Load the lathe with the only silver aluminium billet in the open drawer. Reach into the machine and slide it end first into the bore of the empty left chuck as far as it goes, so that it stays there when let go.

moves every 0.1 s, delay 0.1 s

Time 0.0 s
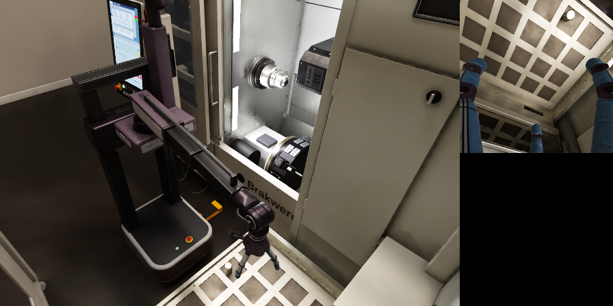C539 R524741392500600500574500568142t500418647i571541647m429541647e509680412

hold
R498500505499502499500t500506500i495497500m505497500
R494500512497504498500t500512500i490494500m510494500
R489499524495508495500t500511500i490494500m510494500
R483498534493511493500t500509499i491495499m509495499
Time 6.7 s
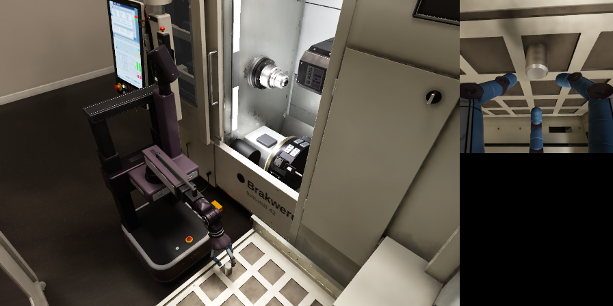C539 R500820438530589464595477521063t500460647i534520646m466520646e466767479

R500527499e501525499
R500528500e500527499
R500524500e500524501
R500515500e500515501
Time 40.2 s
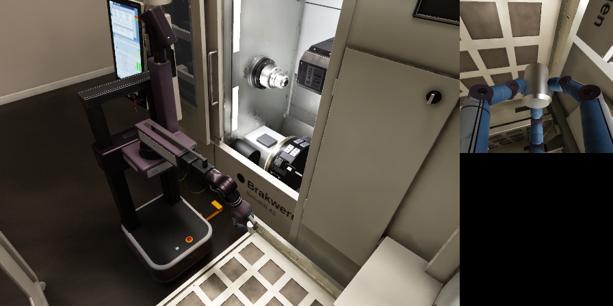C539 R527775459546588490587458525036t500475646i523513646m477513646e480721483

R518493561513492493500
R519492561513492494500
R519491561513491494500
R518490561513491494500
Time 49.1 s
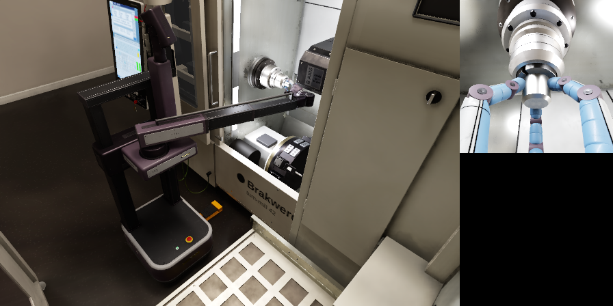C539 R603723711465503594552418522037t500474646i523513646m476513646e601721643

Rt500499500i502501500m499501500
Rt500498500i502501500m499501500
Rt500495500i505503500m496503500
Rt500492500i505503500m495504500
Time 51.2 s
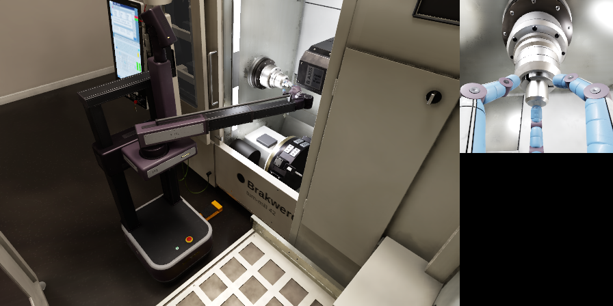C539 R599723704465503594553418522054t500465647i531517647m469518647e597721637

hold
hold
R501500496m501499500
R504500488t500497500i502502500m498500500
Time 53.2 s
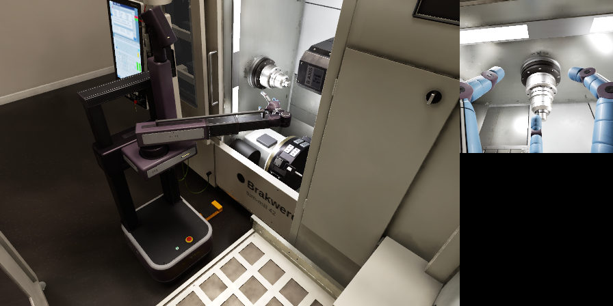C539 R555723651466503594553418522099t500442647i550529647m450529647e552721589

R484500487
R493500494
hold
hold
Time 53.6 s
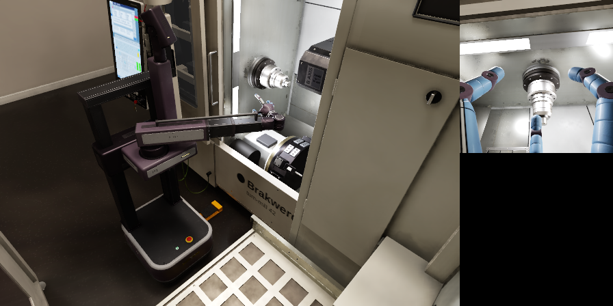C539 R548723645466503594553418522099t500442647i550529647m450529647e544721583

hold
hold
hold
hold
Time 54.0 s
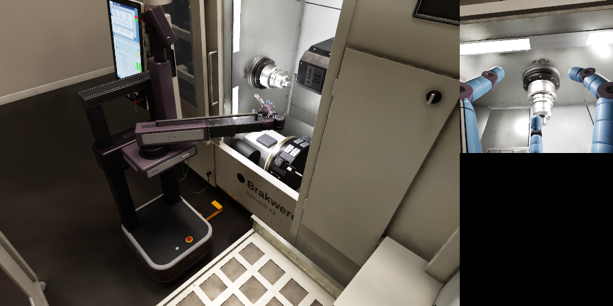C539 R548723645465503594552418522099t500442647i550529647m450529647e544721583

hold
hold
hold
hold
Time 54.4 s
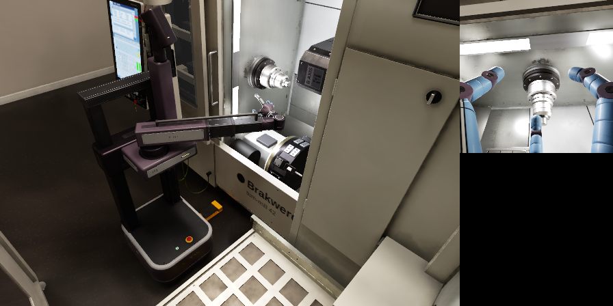C539 R548723645465503594552418522099t500442647i550529647m450529647e544721583

done
